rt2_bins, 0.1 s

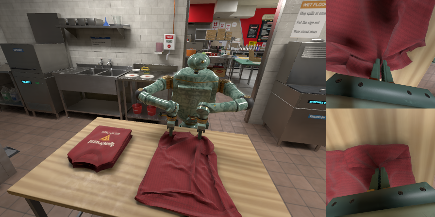R 509 -133 856, 0 1 -100, -100 -5 0, 3. L 514 62 867, 1 1 -100, -100 3 0, 7. Base. Camera 1360 -25 1467, -88 -17 -43, -20 98 2

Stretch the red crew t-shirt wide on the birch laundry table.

0 127 123 136 131 129 128 253 128 128 128 128 128 128 240 128 128 128
